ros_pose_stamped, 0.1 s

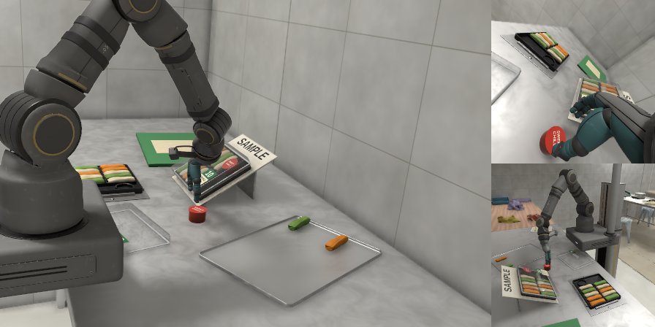R 406 223 68, 0 0 -100, 20 98 1, 57, tips 12 5 105, 18 74 105, 3 75 105. Base. Camera 13 -848 510, 41 86 -30, 91 -41 9
pose: {position: {x: 0.4060, y: 0.2226, z: 0.0679}, orientation: {x: 0.099, y: 0.995, z: 0.003, w: 0.002}}
gripper: {position: 0.0572}
thumb: {thumb_x: 0.0123, thumb_y: 0.0045, thumb_z: 0.1048}
index: {index_x: 0.0179, index_y: 0.0742, index_z: 0.1055}
middle: {middle_x: 0.0030, middle_y: 0.0745, middle_z: 0.1052}
base: {forward: 0.0000, left: 0.0000, turn_left: 0.000}

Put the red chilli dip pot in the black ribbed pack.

pose: {position: {x: 0.4131, y: 0.2148, z: 0.0617}, orientation: {x: 0.100, y: 0.995, z: 0.002, w: 0.002}}
gripper: {position: 0.0574}
thumb: {thumb_x: 0.0123, thumb_y: 0.0051, thumb_z: 0.1047}
index: {index_x: 0.0178, index_y: 0.0747, index_z: 0.1054}
middle: {middle_x: 0.0030, middle_y: 0.0747, middle_z: 0.1053}
base: {forward: -0.0001, left: 0.0000, turn_left: 0.000}
